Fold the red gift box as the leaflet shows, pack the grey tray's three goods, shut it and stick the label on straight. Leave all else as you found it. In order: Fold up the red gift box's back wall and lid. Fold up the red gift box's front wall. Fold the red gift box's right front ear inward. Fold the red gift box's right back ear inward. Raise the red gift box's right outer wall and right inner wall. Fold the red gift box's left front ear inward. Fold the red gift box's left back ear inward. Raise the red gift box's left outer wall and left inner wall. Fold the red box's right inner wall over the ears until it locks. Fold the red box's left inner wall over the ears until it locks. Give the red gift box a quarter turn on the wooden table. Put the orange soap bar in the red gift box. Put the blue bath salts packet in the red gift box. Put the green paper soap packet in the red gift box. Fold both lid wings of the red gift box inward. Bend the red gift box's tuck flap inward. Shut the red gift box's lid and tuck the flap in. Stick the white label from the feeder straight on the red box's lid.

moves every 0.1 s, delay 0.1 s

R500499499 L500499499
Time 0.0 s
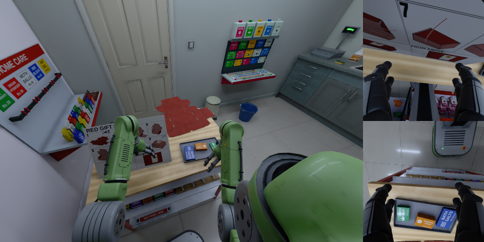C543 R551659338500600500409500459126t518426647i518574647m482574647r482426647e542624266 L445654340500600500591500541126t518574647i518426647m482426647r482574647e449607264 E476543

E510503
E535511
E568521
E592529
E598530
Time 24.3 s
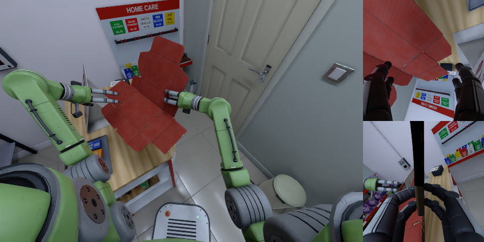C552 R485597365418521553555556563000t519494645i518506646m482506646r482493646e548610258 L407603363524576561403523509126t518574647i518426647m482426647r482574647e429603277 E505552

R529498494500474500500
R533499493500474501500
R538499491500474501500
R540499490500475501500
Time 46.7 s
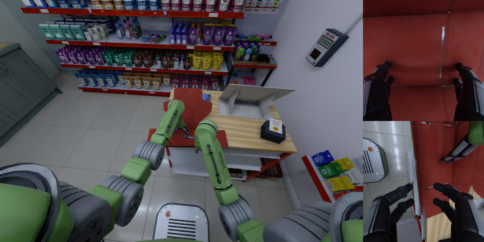C552 R527663338502595532507468595042t518471647i518528647m482528647r482472646e547634252 L493689373500600500400500508126t519574646i518426646m482425646r482575646e470618300 E505552

hold
R500500500
R500502500498500500500t500503500i500497500m500497500r500502500 Li500503502
R501510497492497500500t500505500i500495500m500495500r500504500 Lr500497502
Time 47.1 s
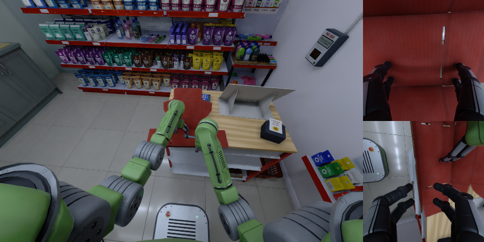C552 R527662338502595531507469595042t518471647i518528647m482528647r482472646e547634252 L493689373500600501400500508126t519574647i518426646m482426646r482574646e470618300 E505552

R501520495487495500500t500505500i500495500m500495500r500504500 Lt500497501
R501525499489496500500t500504500i500496500m500496500r500504500 Li500503502m500504502
R500525505t500503499i500496499m500496499r500504499
R500525509t500509497i500487496m500487496r500512497
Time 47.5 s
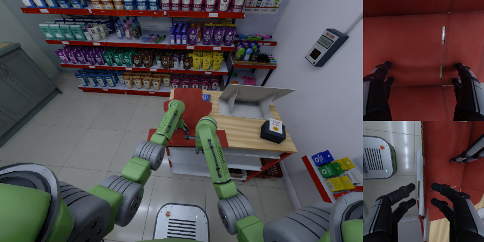C552 R527669337501598518502482598031t518476647i518524647m482523647r482476646e546633256 L493688373500600501400500508126t519574647i518426646m482426646r482574647e470618300 E505552

R500524509t500501500i500499500m500499500r500501500 Lr500497501
R500515506t500505499i500493498m500493498r500506498
Rt500496502i500506502m500506502r500496502 Lt500497501
Rt500497501 Lt500497500
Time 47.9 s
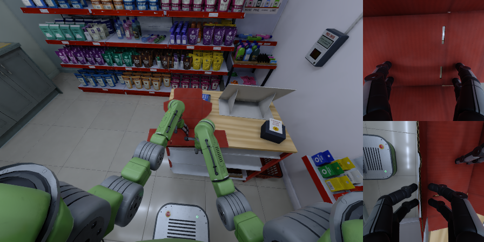C552 R527678340501598517502483598020t518481645i518517645m482517645r482481645e546635257 L493688373500600501400500508126t519574647i518426647m482426646r482574647e470618300 E505552

Rr500496502
Rt500502501i500499501m500498501r500501501
Rt500505500i500496500m500496500r500505500
Rt500505500i500495500m500495500 Lr500498500
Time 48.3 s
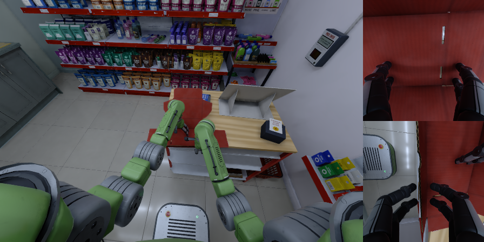C552 R527678340501598518502482598027t518479647i518521647m482521647r482479647e546635257 L493688373500600501400500508126t519574646i518426647m482426646r482574647e470618300 E505552

Rt500506500i500495500m500495500r500505500
Rt500505500i500495500m500495500r500505500 Lt499497501
Rt500505500i500495500m500495500r500505500
Rt500506500i500495500m500495500r500505500 Li500504501m500505502r500498501
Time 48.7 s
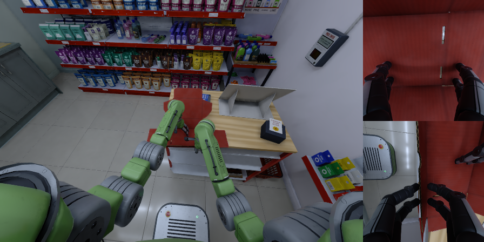C552 R527678340501598518502482598013t518486647i518515647m482515647r482485647e546635257 L493689373500600501400500508126t519574646i518426647m482426646r482574646e470618300 E505552

Rt500505500i500495500m500495500r500505500 Lt500497502
Rt500505500i500495500m500495500r500505500
Rt500501500i500495500m500495500r500505500
R500500500i500495500m500495500r500505500 Lr500497502
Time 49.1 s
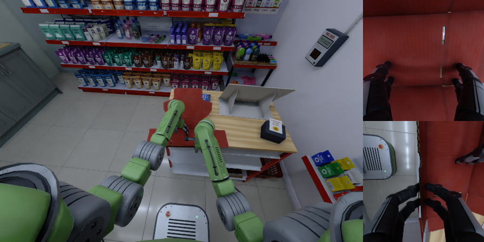C552 R527678340501598518502482598002t518492647i518510647m482509647r482491647e546635257 L493688373500600501400500508126t518574646i518426646m482426647r482574646e470618300 E505552

Rt500507497i500492496m500492496r500508496
Rt500518491i500479488m500479488r500522487
Rt500526485i500468478m500468478r500534477
Rt500527483i500466476m500465475r500535475 Li500503502
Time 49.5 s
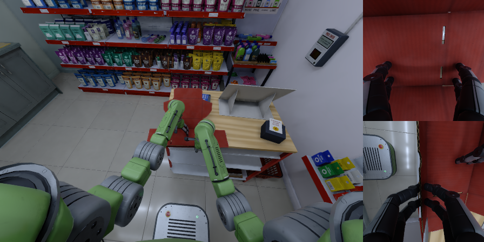C552 R527678340501598518502482598000t518493647i518507646m482507646r482493646e546635257 L493688373500600501400500508126t519574647i518426646m482426647r482574647e470618300 E505552

Rt500526484m500466476 L499505497
Rr500534476 L499497497
Ri500467477 L499489498
Rm500466477 L499489498t500499500m500503501r500499500
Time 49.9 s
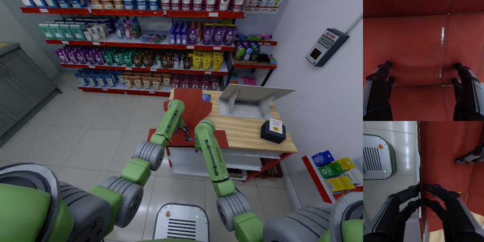C552 R527678340501598518502482598000t518494646i518506646m482506646r482494646e546635256 L493687372500600500400500508126t518572648i518428648m482429648r482572648e470618299 E505552

Lt500502499i500499499m500498499r500501499
Li500498499m500496499r500502499
L500499499t500502499r500502499
Li500498499m500498499
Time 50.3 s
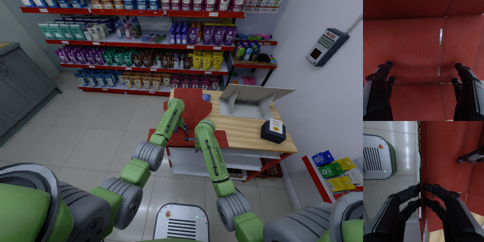C552 R527678339501598518502482598000t518494646i518507646m482506646r482494646e546635256 L493685372500600500400500508126t518573647i518428647m482427647r482573647e469618298 E505552

R498500496500502500500
R497500493500503500500 L501500499
R496500491500504500500 L502499499
R496499491500504500500
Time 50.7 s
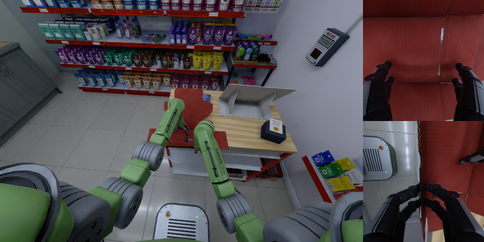C552 R526678338501598518505482598000t518494646i518507646m482506646r482494646e546635255 L493685372500600500400500508126t518574646i518426647m482426647r482574647e469617298 E505552

R497499494500503500500 L501499499500501500500
R499500497 L500500499
hold
hold
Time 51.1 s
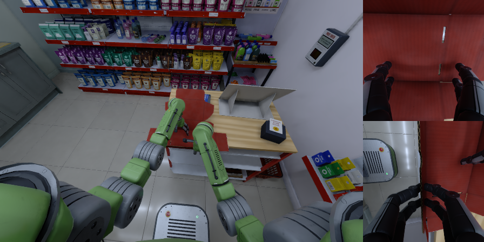C552 R525678336502598518508482598000t518494646i518506646m482506646r482494646e547635253 L494685372500600500400500509126t518574646i518426647m482426647r482574647e470617299 E505552

hold
hold
hold
R500499498 L499499499
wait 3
L500504498
L500509498
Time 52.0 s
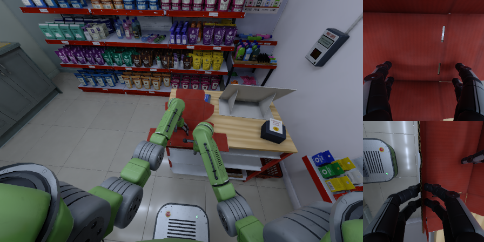C552 R525678336502598518508482598000t518494646i518507646m482506646r482494646e547635253 L493685372500600500400500509126t518574646i518426647m482426647r482574647e470617298 E505552

L500511498
L501510498
L501507498
L500506498500499500500
